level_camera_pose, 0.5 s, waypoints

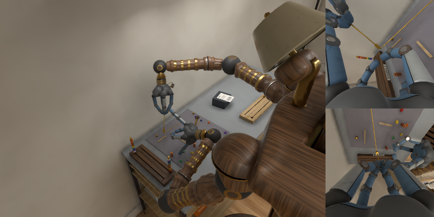R -82 916 1092, 0 93 -37, 14 -36 -92, 0, tips 0 -8 179, 10 -1 179, 0 10 179, -9 0 178. L -30 1021 1004, -77 36 52, 62 28 73, 12, tips 0 16 163, 144 0 159, 0 -16 163, -143 0 160. Base. Camera 2023, -6 63 77, 100 10 0
R480729523500593463514464408000t500500500i500500500m500500500r500500500 L492755501423536552562528573012t500500500i500500500m500500500r500500500 B500500500

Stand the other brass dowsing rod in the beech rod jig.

R495709538483595474503474404000t500511493i487501492m499479486r514502492 L491755501423537552562528573012i502500499m500500499r496500496
